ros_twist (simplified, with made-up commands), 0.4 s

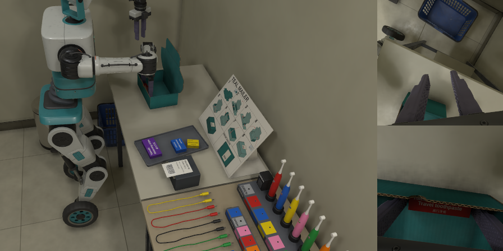R 410 62 822, 0 0 -100, -14 99 0, 122. L 409 323 1011, 0 0 -100, 78 62 0, 39. Base. Camera 138 -1569 1997, 24 72 -65, 97 -24 9

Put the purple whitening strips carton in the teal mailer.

right_twist: {linear: {x: 0.000, y: -0.001, z: 0.153}, angular: {x: 0.00, y: 0.00, z: 0.00}}
right_gripper: {position: 0.122}
left_twist: {linear: {x: 0.000, y: 0.000, z: 0.000}, angular: {x: 0.00, y: 0.00, z: 0.00}}
left_gripper: {position: 0.039}
cmd_vel: {linear: {x: 0.000, y: 0.000}, angular: {z: 0.000}}
